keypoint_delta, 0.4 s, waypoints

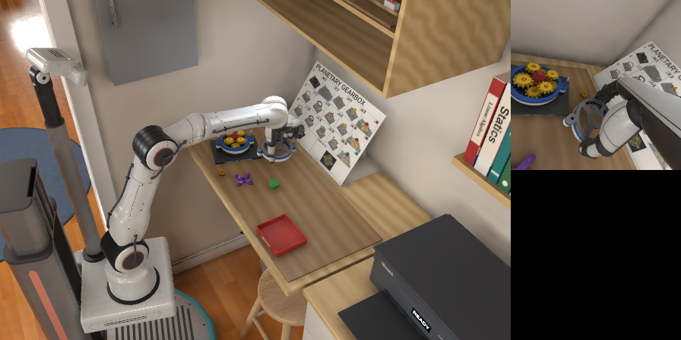R 89 1169 1435, 0 100 1, 31 -1 95, 104, tips 21 4 177, 34 129 178, 9 130 178, -14 60 79, -31 59 72. Base. Camera 1245, 1 67 75, 100 -1 0

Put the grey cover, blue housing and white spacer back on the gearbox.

R409451540505499514496500486t501522500i499489500m500490500r500500500l501500500 B500500500
